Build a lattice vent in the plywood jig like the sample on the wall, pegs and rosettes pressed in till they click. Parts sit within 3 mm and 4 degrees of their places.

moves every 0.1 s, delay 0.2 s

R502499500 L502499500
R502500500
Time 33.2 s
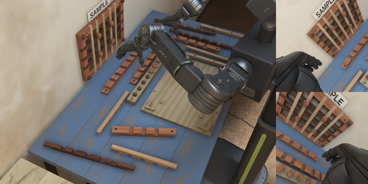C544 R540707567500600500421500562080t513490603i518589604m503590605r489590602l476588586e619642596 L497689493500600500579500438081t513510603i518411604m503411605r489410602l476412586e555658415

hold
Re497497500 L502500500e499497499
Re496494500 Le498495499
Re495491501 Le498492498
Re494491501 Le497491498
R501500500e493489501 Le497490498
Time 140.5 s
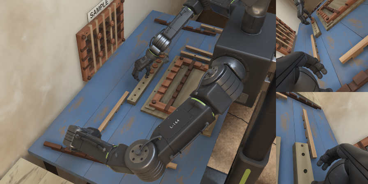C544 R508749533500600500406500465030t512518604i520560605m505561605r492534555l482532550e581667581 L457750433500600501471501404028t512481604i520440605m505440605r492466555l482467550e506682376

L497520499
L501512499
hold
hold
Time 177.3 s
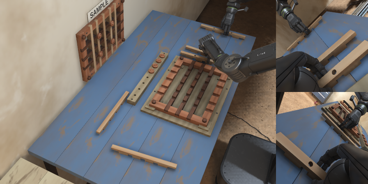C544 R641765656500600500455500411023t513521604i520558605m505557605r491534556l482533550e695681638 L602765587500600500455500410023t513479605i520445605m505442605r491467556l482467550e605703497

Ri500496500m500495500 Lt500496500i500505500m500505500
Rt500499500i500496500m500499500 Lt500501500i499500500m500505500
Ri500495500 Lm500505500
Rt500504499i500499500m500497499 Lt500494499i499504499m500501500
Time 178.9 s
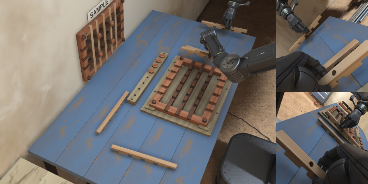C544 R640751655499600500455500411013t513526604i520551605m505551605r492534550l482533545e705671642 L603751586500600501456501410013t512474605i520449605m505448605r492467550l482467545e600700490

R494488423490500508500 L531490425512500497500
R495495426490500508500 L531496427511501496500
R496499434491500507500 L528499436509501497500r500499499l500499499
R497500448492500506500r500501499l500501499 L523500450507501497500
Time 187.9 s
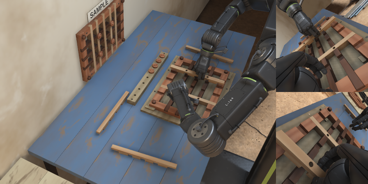C544 R583753542504597524458523412013t513525604i520551605m506551605r492536547l482535543e637681604 L552748489500600500466500406030t512482605i520440605m505439605r492467554l482467550e556687398

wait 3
R501500500
R501500501 L502499501
hold
hold
L501500500
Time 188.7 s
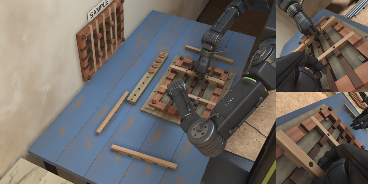C544 R584754542504597524458523412013t513525604i520551605m506551605r492536547l482535543e637681604 L552748489500600500467500406030t512482605i520440605m505439605r492467555l482467550e556688398

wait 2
R501501499
R501503499
R502505499
R502506500
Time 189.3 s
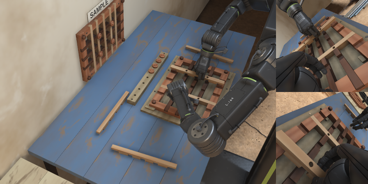C544 R584754542504597524458523412013t513525604i520551605m506551605r492536547l482535543e637682604 L552749489500600500467500406030t512482605i520440605m505439605r492467555l482467550e556688398

R502507500
R501507500
R501507500
R501506499
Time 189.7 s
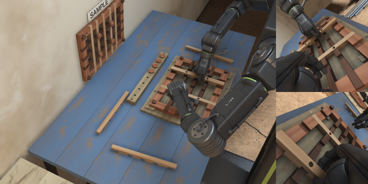C544 R584757542504597524458523412013t513525604i520551605m506551605r492536547l482535543e637683604 L552749489500600500467500406030t512482605i520440605m505439605r492467555l482467550e556688398

R501506498
R499504496
R498502495
R498501494
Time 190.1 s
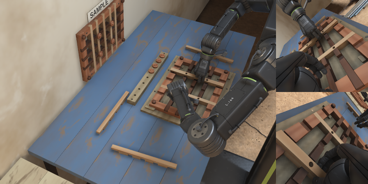C544 R584759542504597524458523412013t513525604i520551605m506551605r492536547l482535543e637684603 L552749489500600500467500406030t512482605i520440605m505439605r492467555l482467550e556688398

R498501494499500501500
R500502497494500503500
R502503500488500506500
R503504502486500507500i499495499m499491496
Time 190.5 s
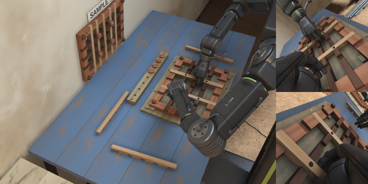C544 R583759540504597523458523412013t513525604i520551605m506551605r492536547l482535543e636685602 L552749489500600500467500406030t512482605i520440605m505439605r492467555l482467550e556688398

R503505503486500507500t501518494
R502505503489500506500
hold
hold
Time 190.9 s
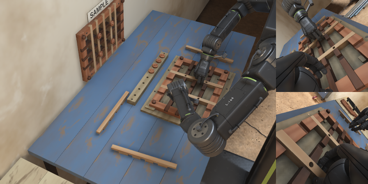C544 R583761540496600508457506410013t513525604i520551605m505551605r492536547l482535543e641684604 L552749489500600500467500406030t512482605i520440605m505439605r492467555l482467550e556688398

hold
hold
R501500500t501513496i499496498m500493496 L496499492
R501501500t500504499i500498500m500497499 L490499482
R501499500t500499500i500501500m500501500 L481500467
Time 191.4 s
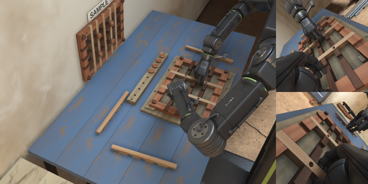C544 R583761540494600504457501410013t513525604i520551605m505551605r492536547l482535543e643684604 L552749489500600500466500406030t512482605i520440605m505439605r492467555l482467550e556687397

R501495500t500498500i500501500 L474500455
R501486500t500498500i500502500m500502500 L468500445
R502476502t500498500i500502500m500502500 L465500440
R507469513499501498500t500495500i500506500m500507500r500500501l500499501 L463499438
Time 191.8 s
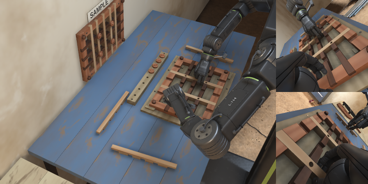C544 R583761540494600504457501410016t513524605i520553605m505552606r492536547l482535543e643684604 L547749480500600500466500406030t512482605i520440605m505439605r492467555l482467550e557682392

R513468527498501497500i500506500m500507500r500499504l500500502 L463499437
R521476546497501496500i500505500r500499503l500499503 L462499437
R527485559498501497500r500499505l501498504 L463500437
R531493568498502498500r500499504l501498504 L464503439
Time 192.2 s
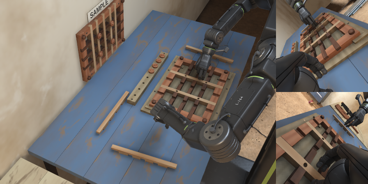C544 R585751546496600503456501410027t513519605i520559605m505559606r492535549l481535544e650675608 L532749457500600500467500406030t512482605i520440605m505439605r492467555l482467550e562671383

R533498571r500499504l500500502 L466506442
R533500571499502499500r500500502l500500501 L472514452
R532500571499502499500r500500502l500500501 L480520464
R532502569r500500501 L489523480
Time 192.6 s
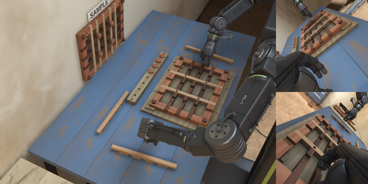C544 R594749565498600501455500411029t513518605i520560605m505560606r492534554l482533548e663668610 L521749439500600500467500406030t512482605i520440605m505439605r492467555l482467550e563669381

R531505566500502499500l500500501 L495520491
R526513555l500500501 L500514498
R520521542500501499500
R512524525
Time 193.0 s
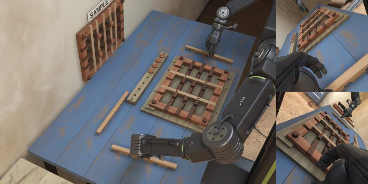C544 R606749591499600500452499412029t513518605i520560605m505560606r492534555l482533549e675662609 L515757430500600500467500406030t512482605i520440605m505439605r492467555l482467550e562674384

R506522511
R502514503
hold
hold
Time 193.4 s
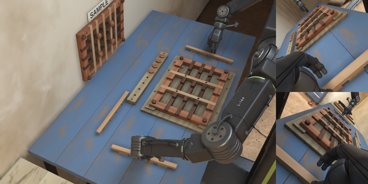C544 R610757599500600499452499412029t513518605i520560605m505560606r492534555l482533550e673665609 L516758430500600500467500406030t512482605i520440605m505439605r492467555l482467550e562675384

hold
R501504499501501500500 L500504500e497501503
R501509498e494502501 L499509500
R501514498 L499513500
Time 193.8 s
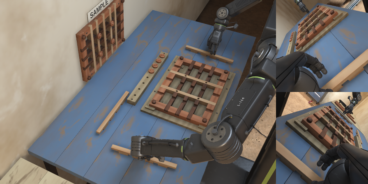C544 R610758599500600500452500412029t513518605i520560605m505560606r492534555l482533550e672666609 L516758430500600500467500406030t512482605i520440605m505439605r492467555l482467550e562675384

R501516499 L500515500
R501515500 L500513500
R501511500 L501510500
R501506500 L501506500
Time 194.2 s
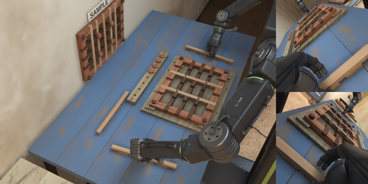C544 R610763599500600500451500413029t513518605i520560605m505560606r492534555l482533550e670668609 L515763430500600500467500406030t512482605i520440605m505439605r492467555l482467550e561678386

L501503500
hold
hold
hold
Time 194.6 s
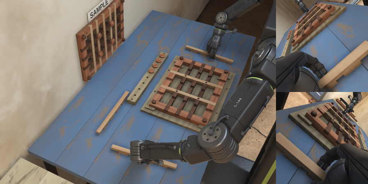C544 R610765599500600500451500413029t513518605i520560605m505560606r492534555l482533550e669669609 L515765430500600500467500406030t512482605i520440605m505439605r492467555l482467550e561679387

Rt500505500i500495500m500494500 Lt500493500i500506500m500504501
hold
Rt500505500i500495500m500494500 Li499506500m500505500
Rt500505500i500495500m500494500 Lt500495500i499506500m500506500
Rt500504500i500495500m500494500 Lt500495500i500506500m500506500
Rt500504500i500495500m500494500 Lt500498500i500502500m500506500
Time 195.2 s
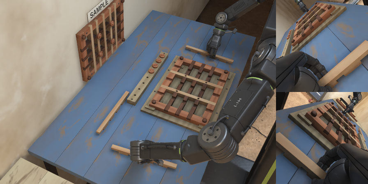C544 R610765599500600500451500413020t513523605i520555605m505555606r492534555l482533550e669669609 L515765430500600500467500406020t512476605i520445606m505443606r492467555l482467550e561679387

Rt500499500m500499499 Lt500497499i500503499m500502499
Rt500507498i499497499m500496498 Lt501490497i499506498m500503498
Rt501514496i499495498m499493497r500500498l501500498 Lt502484495i499508497m500506497r500500498l500500498
Rt502520493i499494497m499491496 Lt502480493i498510496m500508496l501500498
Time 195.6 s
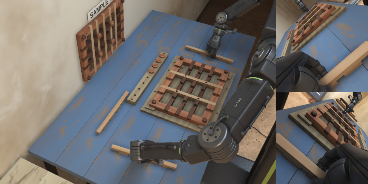C544 R610765599500600500451500413015t513523605i520551606m506551607r492534555l482533550e669669609 L515765430500600500467500406016t512476605i520448606m505448606r492467555l482467550e561679387

R501497499t502518494i499493497r500500497 L501497500i498510497r500500497
R501493499t502518494i499492497m500491496l500500498 L501492500l501500498
R501485500r500500498 L501484499t502482494r500500498
R501476500r500500498l500500498 L501475499r500500498l500500498
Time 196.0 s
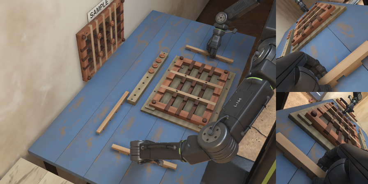C544 R610765599500600501451500413013t513526604i520551605m505551606r492534553l482533548e670668609 L515765430500600500467500406013t512474605i520448606m506448605r492467553l483467548e561678387

R500466498 L503465503501501500500
R498457493r500500498l501501498 L507455509m499508497r500500498l500500498
R493455481498499502500 L515454521503501500500
R486461465496499503500r500500498l500501498 L526462538504501499500r500500498l500499498
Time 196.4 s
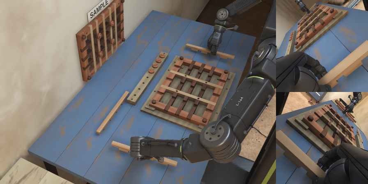C544 R610758599500600501451501413013t513525604i521551605m506551606r492533551l482533546e672665609 L515758430500600500466500406013t512474605i520449606m506448605r492467551l483467546e561674384

R479473450494499505500 L536475552505502499500
R474485441493499505500 L542487561506503499500
R472494436492498506500i498492498r500501499l500501499 L544495564507503499500r499499499l500499499
R472498434492498506500e474517503 L545498566507503498500
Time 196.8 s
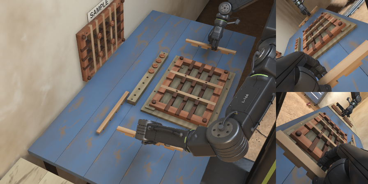C544 R605744587496600497452496412013t513525604i521551605m506551606r492533549l482534544e675661609 L524744443500600503465503407013t512474605i520449606m506448605r492467549l482466544e563666380

R472501434492498507500e470518503 L545499566507503498500e491522514
R473503436493499507500 L545499566507503499500
R477510445494499506500r499501499 L545499566507503499500t503482494r500499499
R483518457495499504500 L545499567507502499500
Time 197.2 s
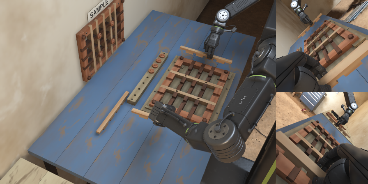C544 R595744565490599488455485412013t513525604i520551605m506551606r492534548l482535543e666667610 L539744465502599510462510408013t512474605i520449606m506448605r491466548l482465543e561673384

R490524473 L544500566507502499500
R495523486 L544502565507502499500
R499517494499500501500 L539508558506502499500
R501509498 L533516547505502499500
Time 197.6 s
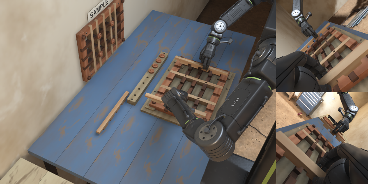C544 R589749552486598483456479412013t513525604i520551606m506551606r491535547l482535543e659673609 L551744485503599516459516410013t513474605i520449606m506448605r492465547l482465543e558681390

L522522532
L513523517502501500500
L506518506
hold
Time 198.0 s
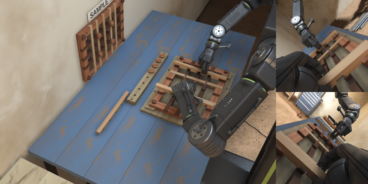C544 R588753551486597482457478413013t513525604i520551606m506551606r491535547l482535543e658676608 L563748502505598521458521412013t513474605i520449606m506448605r492465547l482465543e557694401

L501504499
hold
hold
hold
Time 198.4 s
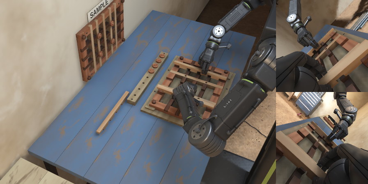C544 R588753550485597482457478413013t513525604i520551606m506551606r491535547l482535543e658676608 L564753503505597522457522412013t513474605i520449606m506448605r492465547l482465543e558696404

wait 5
L500500499
L501503499500500499500
L501505499
L501507499501500499500
L501506499501500499500
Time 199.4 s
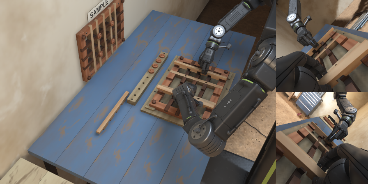C544 R588753550485597482457478413013t513525604i520551606m506551606r491535547l482535543e658676608 L564754503506597522457522412013t513474605i520449606m506448605r492465547l482465543e558697404

L501507499501500499500
L501506499
L501507500500500499500
L500507500500500499500
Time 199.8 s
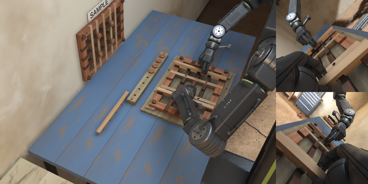C544 R588753550485597482457478413013t513525604i520551606m506551606r491535547l482535543e658676608 L564756503507597523458524413013t513474605i520449606m506448605r492465547l482465543e559697404

L499505498
L499503495
L498501493
L498501493
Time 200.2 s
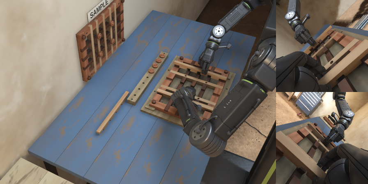C544 R588753551486597482457478413013t513525604i520551606m506551606r491535547l482535543e658676608 L564758503508597523458524413013t513474605i520448606m506448605r492465547l482465543e559698404

L499502495496500501500e494496502
L501502499490501504500
L502504502486500507500
L502505502486500507500
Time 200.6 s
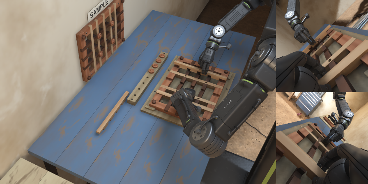C544 R588753550485597482457478413013t513525604i520551606m506551606r491535547l482535543e658676608 L563759501508598521458522412013t513473605i520448606m506447606r492465547l482465543e559698404

L502505502488500507500
L501503501492500504500
hold
L501500500498500501500
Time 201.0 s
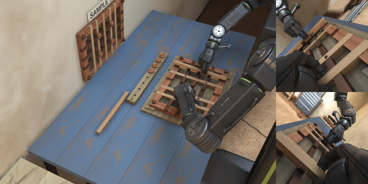C544 R588753550485597482457478413013t513525604i520551606m506551606r491535547l482535543e658676608 L563761502500600504456504410013t513473605i520448606m506448606r492465547l482465543e556698409

hold
hold
hold
R499500499499499501500 L501500499t501491497i499506498m500504498r500499500
